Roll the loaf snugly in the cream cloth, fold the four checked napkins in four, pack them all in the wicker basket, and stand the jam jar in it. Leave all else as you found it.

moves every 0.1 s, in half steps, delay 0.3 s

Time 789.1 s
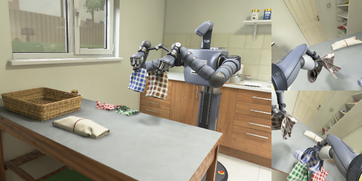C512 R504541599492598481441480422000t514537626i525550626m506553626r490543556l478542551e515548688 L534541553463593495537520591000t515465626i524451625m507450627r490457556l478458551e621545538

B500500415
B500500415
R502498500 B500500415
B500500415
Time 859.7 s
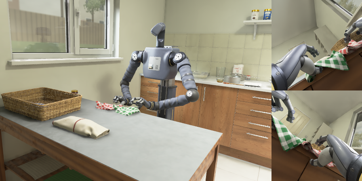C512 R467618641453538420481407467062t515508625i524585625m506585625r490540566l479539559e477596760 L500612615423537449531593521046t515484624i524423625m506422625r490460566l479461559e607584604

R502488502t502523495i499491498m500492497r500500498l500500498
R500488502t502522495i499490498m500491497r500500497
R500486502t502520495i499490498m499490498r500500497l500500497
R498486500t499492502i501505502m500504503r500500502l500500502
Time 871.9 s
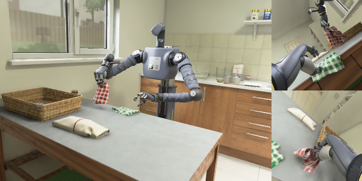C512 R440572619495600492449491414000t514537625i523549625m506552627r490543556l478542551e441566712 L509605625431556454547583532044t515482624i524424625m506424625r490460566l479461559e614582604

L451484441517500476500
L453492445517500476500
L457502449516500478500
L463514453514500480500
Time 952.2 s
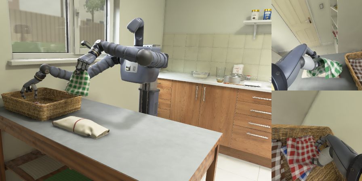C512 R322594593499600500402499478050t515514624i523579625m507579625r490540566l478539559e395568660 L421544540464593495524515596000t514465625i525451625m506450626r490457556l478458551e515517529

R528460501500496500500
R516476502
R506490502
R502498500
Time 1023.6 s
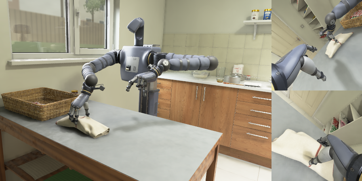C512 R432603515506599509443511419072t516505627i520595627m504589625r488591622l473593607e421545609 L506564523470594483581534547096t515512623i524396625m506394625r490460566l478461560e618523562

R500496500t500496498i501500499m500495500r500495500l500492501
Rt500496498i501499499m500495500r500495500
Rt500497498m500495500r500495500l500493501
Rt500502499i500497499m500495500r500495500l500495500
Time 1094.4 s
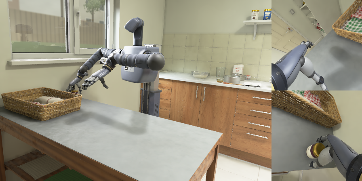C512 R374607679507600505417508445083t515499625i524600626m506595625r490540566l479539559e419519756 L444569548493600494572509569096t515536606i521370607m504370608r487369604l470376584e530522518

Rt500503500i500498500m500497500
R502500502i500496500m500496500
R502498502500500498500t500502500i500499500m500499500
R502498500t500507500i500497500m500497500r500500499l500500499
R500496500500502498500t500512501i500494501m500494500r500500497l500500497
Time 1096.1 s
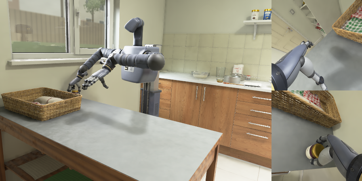C512 R374606679508600505417509446055t515512625i524582626m507583626r490540566l479539559e420519756 L444569548493600494572509569096t515536606i521370607m504370608r487369604l470376584e530522518

Rt501522496i499486498m500487498r500500497
Rt501523496r500500497l501501498
Rl500500498
Rr500500497l500500498
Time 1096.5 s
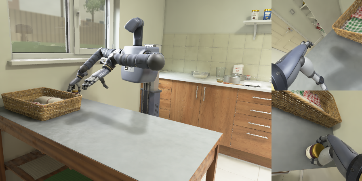C512 R374606679508600505417509446050t515514624i524580625m506580625r490540563l479539557e420519756 L444569548493600494572509569096t515536606i521370607m504370608r487369604l470376584e530522518

hold
Rr500501497l500501498
hold
hold
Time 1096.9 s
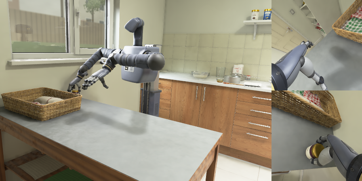C512 R374606679508600505417509446050t515514624i524579625m506579625r491540559l479540554e420519756 L444569548493600494572509569096t515536606i521370607m504370608r487369604l470376584e530522518

R500492500r499501499l500501499
R500484498
R500474498
R502468498r500501499l500501499
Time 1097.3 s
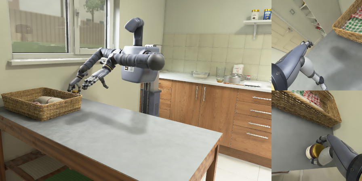C512 R374606679508600505417509446050t515514624i524579625m506579625r491541557l479541552e420519756 L444569548493600494572509569096t515536606i521370607m504370608r487369604l470376584e530522518

R502462498500498502500
R500460496e514498510
R502460494
R504460486
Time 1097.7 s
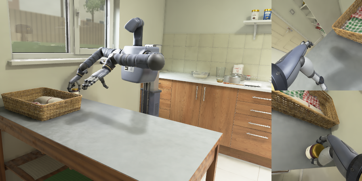C512 R374601679508600505417509445050t515514624i524579625m506580625r490542556l478542551e421518757 L444569548493600494572509569096t515536606i521370607m504370608r487369604l470376584e530522518

R506460480500498500500
R505458474500496500500
R507458472500496500500
R507456470500496500500
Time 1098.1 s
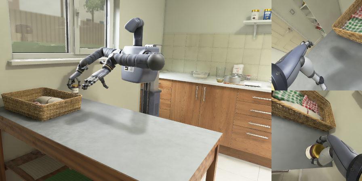C512 R375592677507600505417508445050t515514624i524579625m506580625r490542556l478542551e423517759 L444569548493600494572509569096t515536606i521370607m504370608r487369604l470376584e530522518

R507456472500496500500
R507456472500496500500
R507458472500496500500
R507458472500496500500
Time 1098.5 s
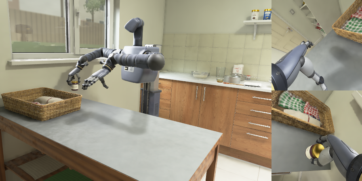C512 R376583671507600505419508442050t515514624i524579625m506580625r490542556l478542551e421518758 L444569548493600494572509569096t515536606i521370607m504370608r487369604l470376584e530522518

R509462466500496500500
R509470458500494500500
R511480450500492500500
R513486442500492500500
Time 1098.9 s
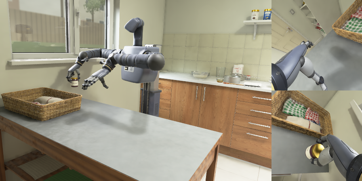C512 R378575665506600505421508440050t515514624i524579625m506580625r490542556l478542551e418520755 L444569548493600494572509569096t515536606i521370607m504370608r487369604l470376584e530522518

R515488440500490500500
R517488440500490500500
R517488440500490500500
R515488440500492500500
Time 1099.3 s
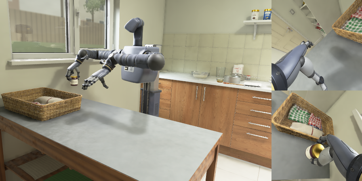C512 R380571653506600506424508435050t515514624i524579625m506580625r490542556l478542551e409525748 L444569548493600494572509569096t515536606i521370607m504370608r487369604l470376584e530522518

R515490440500492500500
R515490440500490500500
R515492440500490500500
R515494442500492500500e471508441
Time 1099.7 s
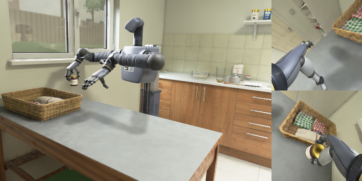C512 R383569640506600506429509430050t515514624i524579625m506580625r490542556l478542551e400531736 L444569548493600494572509569096t515536606i521370607m504370608r487369604l470376584e530522518

R513496444498492500500
R511498446498492500500
R511500446500492500500
R511500446500494500500
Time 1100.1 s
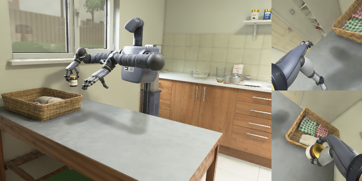C512 R386568627506600507434509426050t515514624i524579625m506580625r490542556l478542551e392535723 L444569548493600494572509569096t515536606i521370607m504370608r487369604l470376584e530522518

R511500446500494502500
R513500446500492502500
R513500446500492500500
R511500448498492500500
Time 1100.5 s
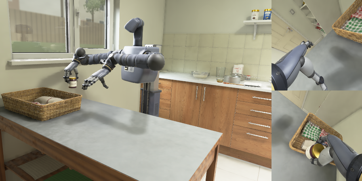C512 R388568616506600507438509422050t515514624i524579625m506580625r490542556l478542551e388537711 L444569548493600494572509569096t515536606i521370607m504370608r487369604l470376584e530522518

R509502454498494500500
R507504462500496500500
R505506472500496500500
R504508480
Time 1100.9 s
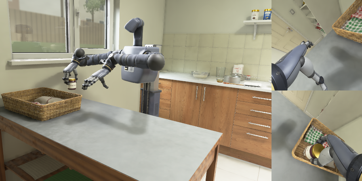C512 R391569604505600507443509419050t515514624i524579625m506580625r490542556l478542551e386539699 L444569548493600494572509569096t515536606i521370607m504370608r487369604l470376584e530522518

R502510484498498500500
R502510484500498500500
R502510484500498500500
R502508482500498500500
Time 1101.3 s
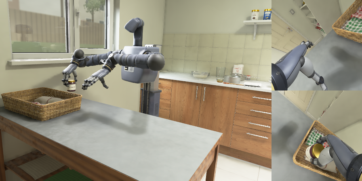C512 R392571598505600507444509417050t515514624i524579625m506580625r490542556l478542551e386540692 L444569548493600494572509569096t515536606i521370607m504370608r487369604l470376584e530522518

R502506486500498500500
R502504490
hold
hold
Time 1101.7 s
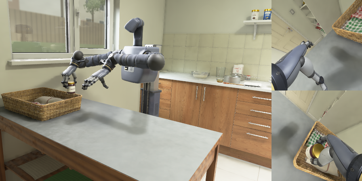C512 R392573594505600508446509416050t515514624i524579625m506580625r490542556l478542551e386541689 L444569548493600494572509569096t515536606i521370607m504370608r487369604l470376584e530522518

hold
R500504500
R500514500
R500524500500498500500
R500528500
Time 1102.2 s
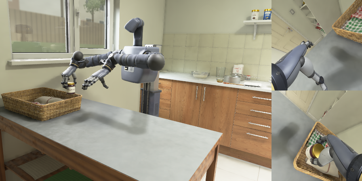C512 R392574594505600507446509416050t515514624i524579625m506580625r490542556l478542551e386542688 L444569548493600494572509569096t515536606i521370607m504370608r487369604l470376584e530522518

R500530498e502510506
R500532498e502508504
R500534500
R500532500
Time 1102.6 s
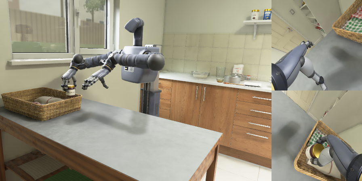C512 R392579593505600507447509416050t515514624i524579625m506580625r490542556l478542551e387544688 L444569548493600494572509569096t515536606i521370607m504370608r487369604l470376584e530522518

R500528500
R502526500
R502522500
R502520500
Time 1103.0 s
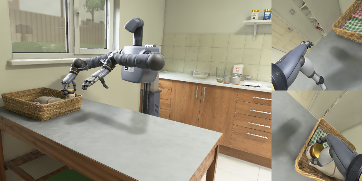C512 R392586593505600508447509416050t515514624i524579625m506580625r490542556l478542551e388547689 L444569548493600494572509569096t515536606i521370607m504370608r487369604l470376584e530522518

R500520500
R500520500
R500518500
R500520500
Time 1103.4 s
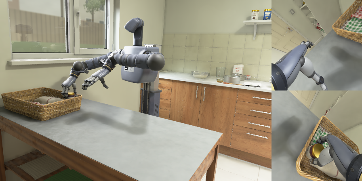C512 R392592593505600508447509416050t515514624i524579625m506580625r490542556l478542551e388549690 L444569548493600494572509569096t515536606i521370607m504370608r487369604l470376584e530522518

R500520500
R502518500
R502514500
R500510500
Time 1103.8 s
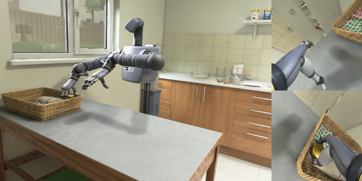C512 R392597593505600508447509416050t515514624i524579625m506580625r490542556l478542551e389552690 L444569548493600494572509569096t515536606i521370607m504370608r487369604l470376584e530522518

hold
hold
hold
R502498500
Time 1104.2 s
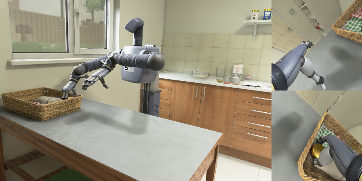C512 R392600593505600508447509416050t515514624i524579625m506580625r490542556l478542551e390553690 L444569548493600494572509569096t515536606i521370607m504370608r487369604l470376584e530522518

R502502500
R502504500
R500504502
R500504502
R500506500498500502500
R500506500
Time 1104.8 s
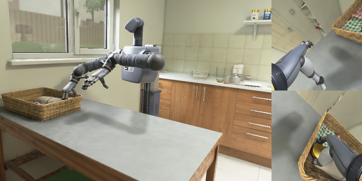C512 R392601593505600508447509416050t515514624i524579625m506580625r490542556l478542551e390554690 L444569548493600494572509569096t515536606i521370607m504370608r487369604l470376584e530522518

R500504500
R502504500
R502504500
R502504500
